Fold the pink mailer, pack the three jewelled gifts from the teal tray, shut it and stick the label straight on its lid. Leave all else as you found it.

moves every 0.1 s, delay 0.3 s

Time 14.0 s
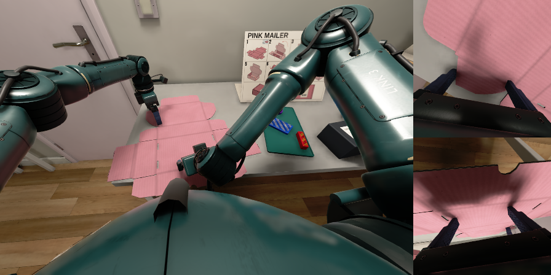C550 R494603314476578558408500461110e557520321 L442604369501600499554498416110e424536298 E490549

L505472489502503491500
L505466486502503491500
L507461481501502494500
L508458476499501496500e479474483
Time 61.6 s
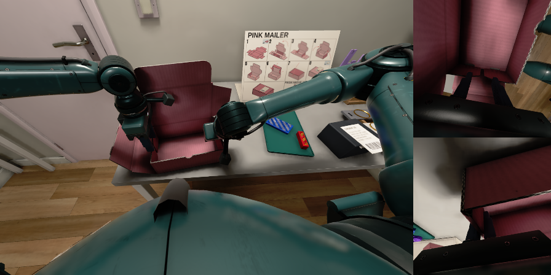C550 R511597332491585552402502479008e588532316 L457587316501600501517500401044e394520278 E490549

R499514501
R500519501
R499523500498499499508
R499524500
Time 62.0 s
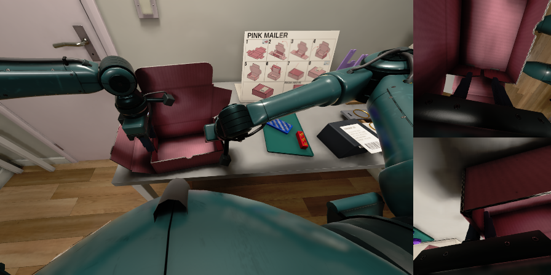C550 R511599333488584553402500479009e589533317 L457588317501600501517501401044e393521279 E490549

R499520500
hold
hold
hold
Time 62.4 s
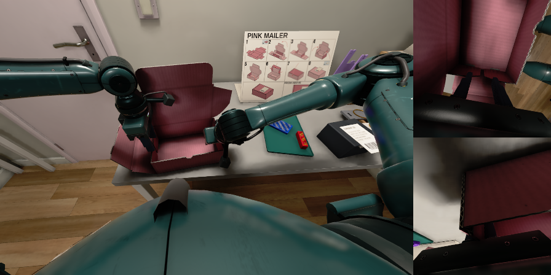C550 R511602333489584553402500479009e588535317 L457588317501600501517501401044e393521279 E490549

hold
R499517502
R499519502
R499520502
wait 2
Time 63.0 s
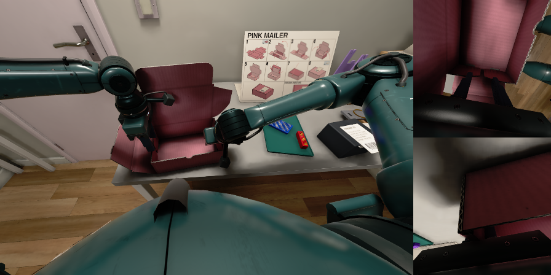C550 R511602333489585551402500479010e588536317 L457588317501600501517501401043e393521279 E490549

hold
R499508502501499501510
R499498502e500496499
R499491503e500493499
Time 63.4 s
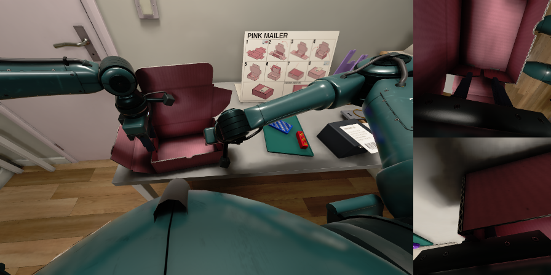C550 R511603333489585551402500479010e588536317 L457588317501600501517501401043e393521279 E490549

R499489502e501492499
R500493501
R500498500
hold
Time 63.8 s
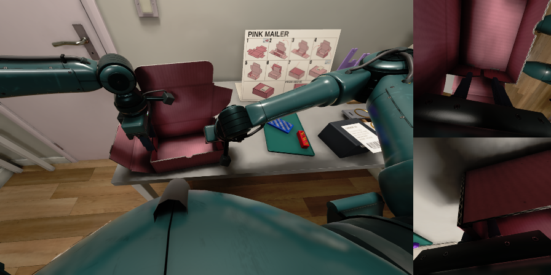C550 R511600332489585551402500479020e588533316 L457587316501600501516500401043e393520278 E490549

hold
hold
hold
R500502501
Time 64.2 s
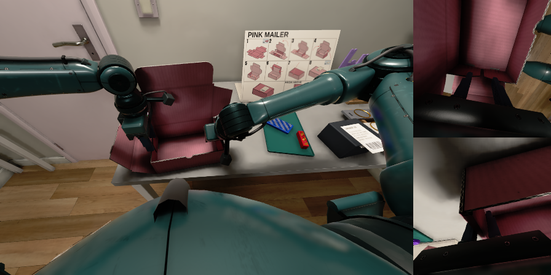C550 R511598332488585552402500478020e589532316 L457587316501600501516500401043e393520278 E490549

hold
R500502501
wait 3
R500500500500500500480
R500499501
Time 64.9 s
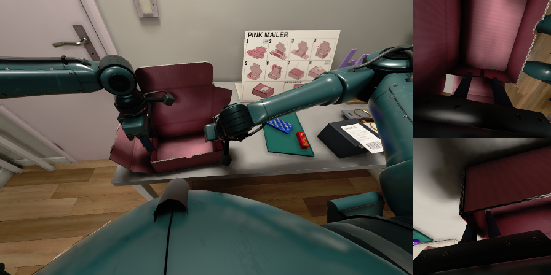C550 R511599333488585552402500478020e589533316 L457587316501600501516500401043e393520278 E490549

R499499501
hold
R499500501500500500500
hold
hold
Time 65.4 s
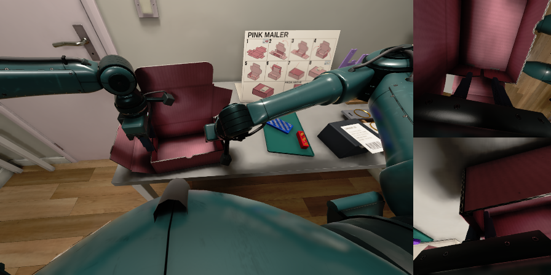C550 R511599333489585552402500479009e589532316 L457587316501600501516500401043e393520278 E490549

hold
R499502501500500500508
R499505501
R499509501
R499513501
R500518501
R500522501499500500508
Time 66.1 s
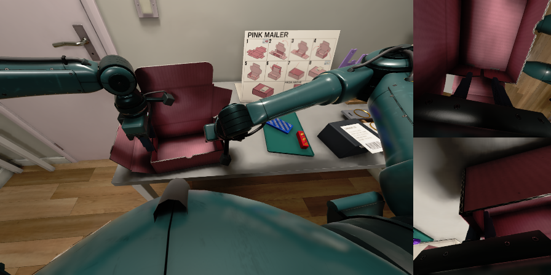C550 R511599333489585552402500479009e588532316 L457587317501600501517500401043e393520278 E490549

R500524500
R500522500
R500521500
R500520501
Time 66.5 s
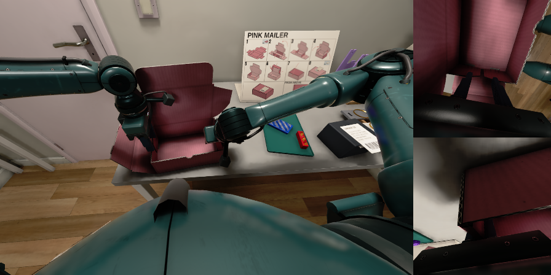C550 R511601333489584553402500479010e588534317 L457587317501600501516501401043e393520279 E490549

hold
hold
R500519502502499500516
R500517503503499499500
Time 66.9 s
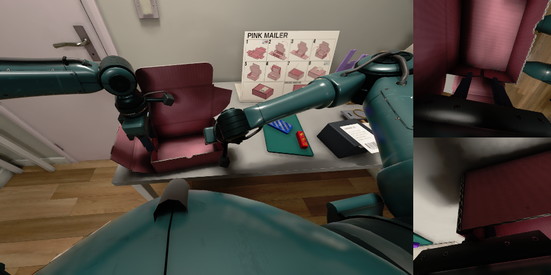C550 R511602333490585551402501479010e588535317 L457587317501600501517501401043e393521279 E490549

R502516504505500497500
R504515505508500495500
R505515506508500493500
R505516505508501493500
R504517505507501495500
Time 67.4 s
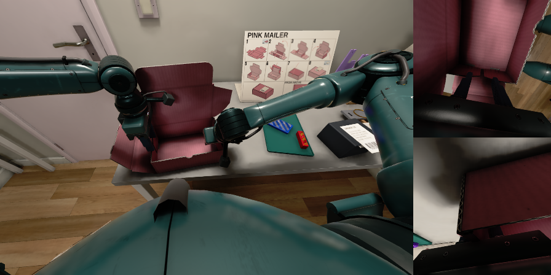C550 R511602333490585552402502478026e587534317 L457587317501600501516501401043e393521279 E490549

R503519504
hold
R502520503
hold
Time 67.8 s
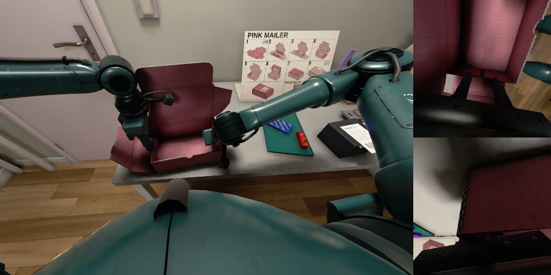C550 R512602334496582556403510478026e584534319 L457587317501600501516501401043e394521279 E490549

hold
R502520504504501500484
R502520503504501501500
R501520503504501501500
R501521503503501501500
R503521503503502499500
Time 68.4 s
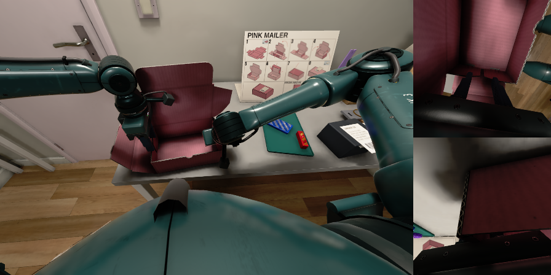C550 R512602334495583556403510478024e584534318 L457587317501600501516501401043e394521279 E490549

hold
hold
R502521503504502499495
R502522503503502501495
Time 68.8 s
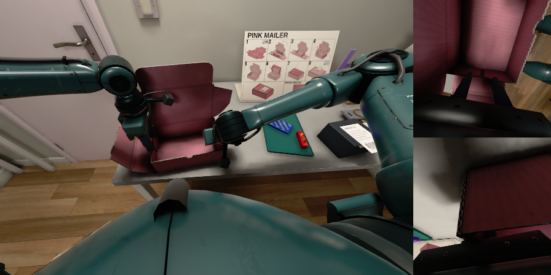C550 R511602334492583555403505477011e586534318 L457587317501600501516501401043e393521279 E490549

R501522503503501501495
R502523503504500499495
R502523503504500499495
R502523503504500498495
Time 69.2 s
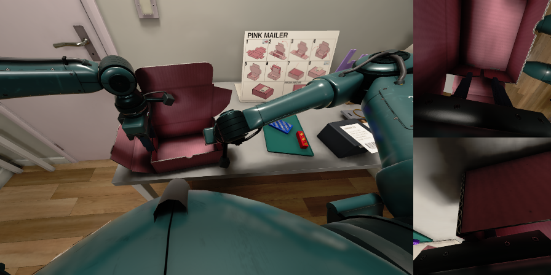C550 R511602334490584554402502478009e587535318 L457587317501600501517501401043e393521279 E490549

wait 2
R501519501501500500510
R500515500498500501509
R500509501499500501500
R501503502
R501499503
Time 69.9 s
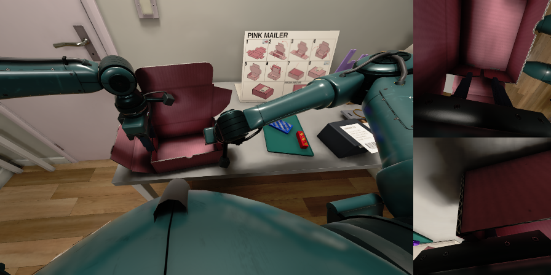C550 R511602333489585552402501479015e588535317 L457587317501600501516501401043e394521279 E490549

R500496503
hold
hold
hold
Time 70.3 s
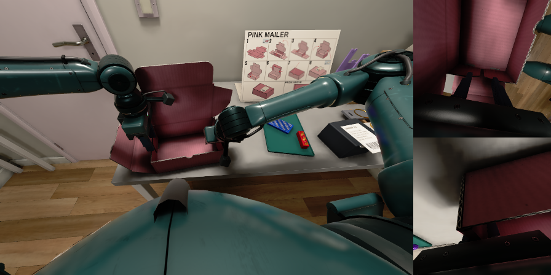C550 R511602332489586550402499479018e588534316 L457587316501600501516500401043e394520278 E490549

R500501500
hold
R500503500500500500491 L499502499499499500512
R500507501 L498489499500497499500
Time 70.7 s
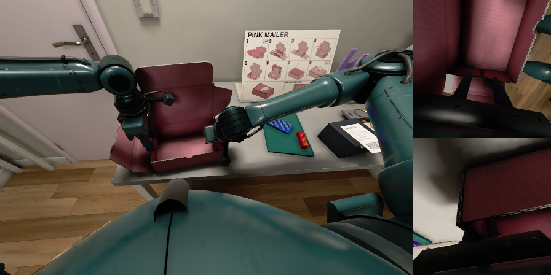C550 R511601333489585552402500479018e588534316 L457587316501600500516500401043e393520278 E490549

R500508500 L497470499502494497500e492485488
R500508500 L496450500504491495500e489479482
L488451500502483494500e485482477
R499508502 L476465500498472492500e479493472
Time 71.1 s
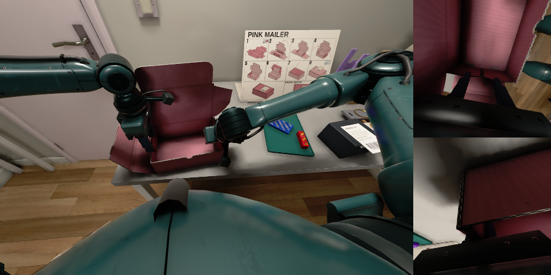C550 R511601333489585552402500479010e588534316 L457586316501600500518500402055e393520278 E490549

R499508503 L465482499494462490500e475502468
R498507506500501500500 L461497498491458489500
R497507508 L459506498490456489500
R496507509 L459509499490456490500
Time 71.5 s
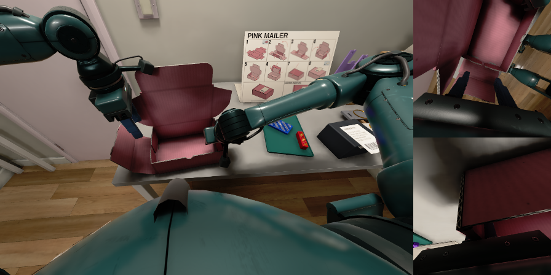C550 R511602333489585552402500479010e588535317 L452568316509599504541500409055e387514269 E490549

R498507506500502500500 L459508499490457490500
R499507505 L460508499489457490500e484513468
R499508505 L464515500490460488500e486514468
R499510505 L471526501492465485500e488519471
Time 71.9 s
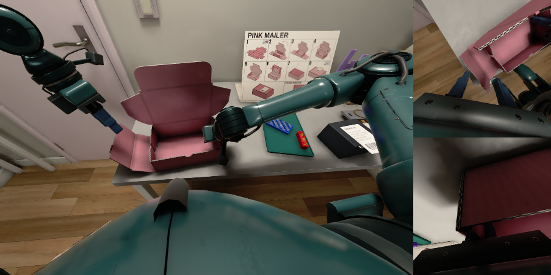C550 R510602335489585552402500479009e587535317 L436568314524597502585480451055e377519255 E490549

R500511505 L485536502495476483500
L502543503498489484500
L515537504501497489500
L519524505501500494500
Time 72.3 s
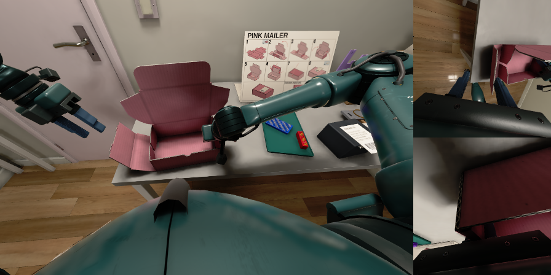C550 R510602335489585552402500480010e586535318 L421574314539592507591460507055e371526242 E490549

L516510504
hold
hold
hold
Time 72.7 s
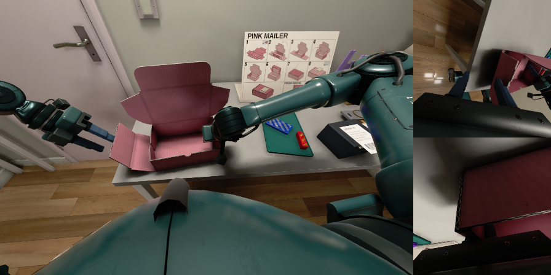C550 R510603335489585552402500480010e587535317 L424588315554584511582445516055e369533240 E490549

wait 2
L500502502
hold
L500502502
hold
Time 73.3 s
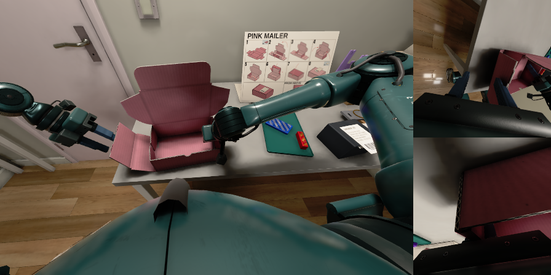C550 R510603335489585552402500480010e586535318 L426589315554584511582445516055e370533241 E490549

hold
L517500499501499495500
L534499496502498490500
L538498499502498488500e501500503
L535497504501499489500e502500509
L538496509501500491500e505500518
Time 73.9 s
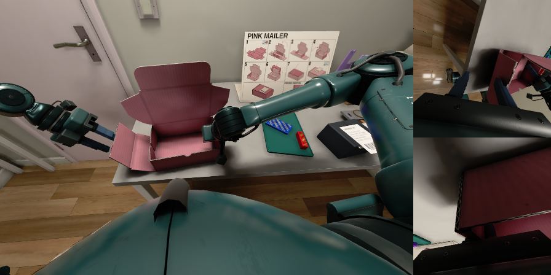C550 R510603335489585552402500480010e587535317 L429589315556582511581443516055e370533241 E490549

L543496510501500495500
L540498510502498504500
L533501510503495514500
L523505510506493525500
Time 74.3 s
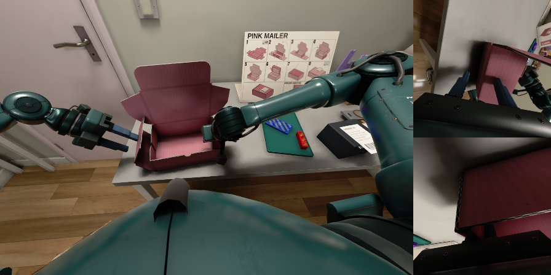C550 R510603336489585552402500480010e587535318 L444587316567572515571431516055e371534245 E490549

L515508510508491532500
L508512510512491536500
L501515510515492536500e549460544
L497515511517494534500e552471542
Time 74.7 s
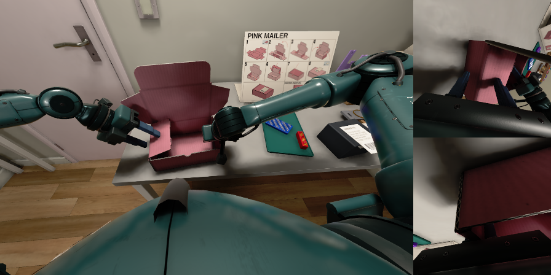C550 R510602336489585552402500480010e587535318 L458587320552582522581444517055e377526258 E490549

L495512511518496529500e549483536
L497508508512498518500
hold
L499502502500500501497
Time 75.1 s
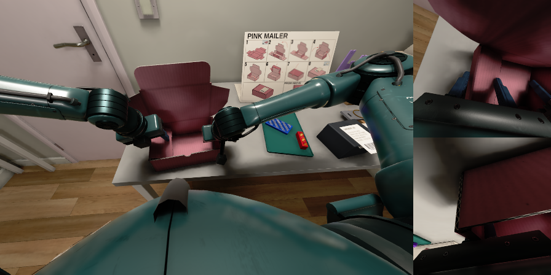C550 R510603336489585552402500480010e586535318 L460592323504590543597486520055e395509276 E490549

L499501501500500500496
hold
L500502501499500500503
hold
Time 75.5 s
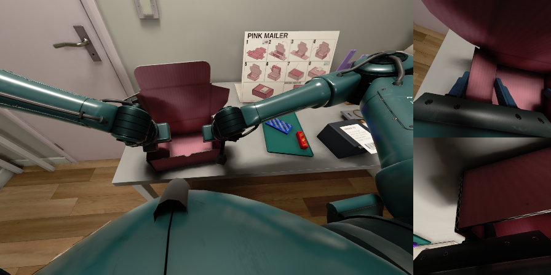C550 R510602336489585552402500480010e586535318 L459593325489585552598500521053e404508282 E490549

hold
hold
hold
L497507501500500500460
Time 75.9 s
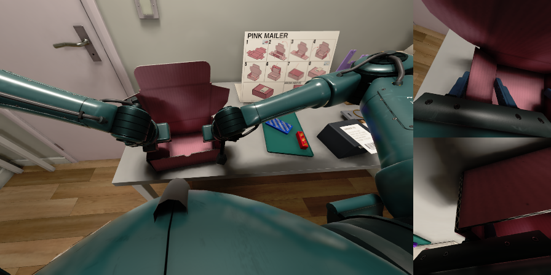C550 R510602336489585552402500480010e586535318 L459593325489585552598500521055e403508281 E490549

L495513500500500500460
L493513500499499500460
L492508500499499500490
L491502500500500500465
L492500500
L493500500
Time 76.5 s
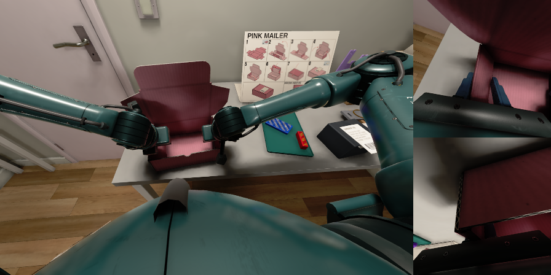C550 R510602335489585552402500480010e586535317 L458597324489585552598500521035e403510282 E490549

hold
hold
hold
hold
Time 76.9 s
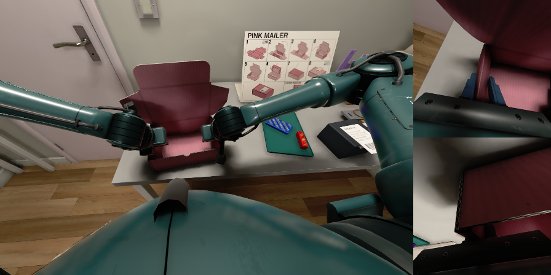C550 R509602336488585552402499480010e586535317 L456597324490585552598499521023e400510280 E490549

hold
hold
L499500500
hold
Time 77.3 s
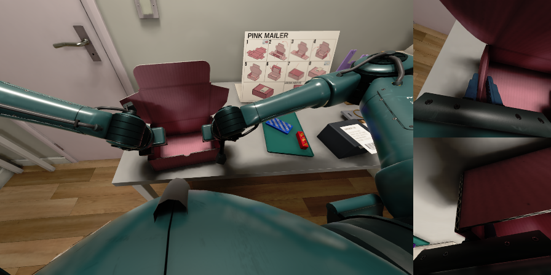C550 R509602336488585552402499480009e586535317 L456597324489585552598499522017e400510280 E490549

hold
hold
hold
L500499500
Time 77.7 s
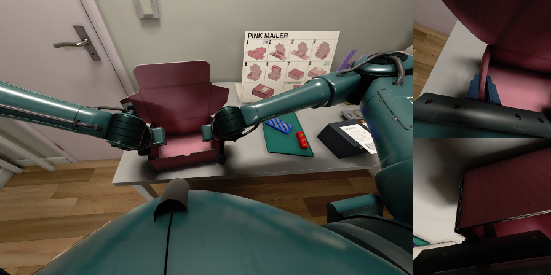C550 R509602336488585552402499480009e587535317 L455597324489585552598500522013e400510280 E490549

L499498500e495503497
hold
hold
hold
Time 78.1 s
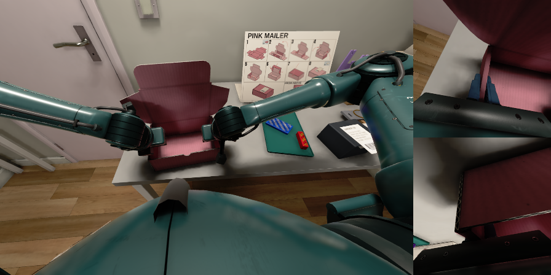C550 R509602336488585552402499480009e587535317 L455597324488585552598500522010e400510280 E490549

hold
hold
hold
L500502500500501498508
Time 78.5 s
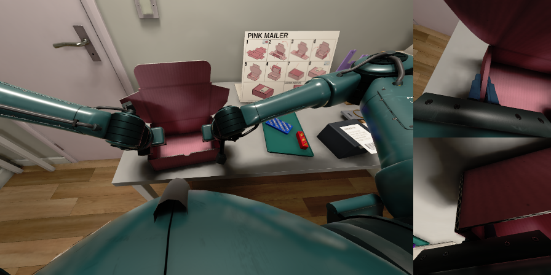C550 R509602336488585552402499480009e587535317 L454597324487585552597501522008e400511280 E490549

L501506500
L501509500499501499508
L501511500
L501515500
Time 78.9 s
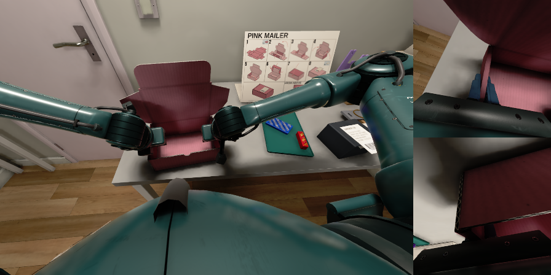C550 R509602336488585552402499480009e587535317 L454597324488584552597501522009e400511280 E490549

L501520500e499518506
L500523500499501502500e500522508
L499523501499501504500e501521509
L498521501499501506500
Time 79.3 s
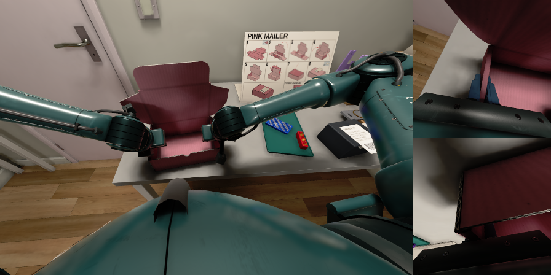C550 R509603336489585552402499480009e586535318 L454598324488584553597500522009e399513281 E490549

L497522502501501507508
L497522502
L497520502501500505508
hold
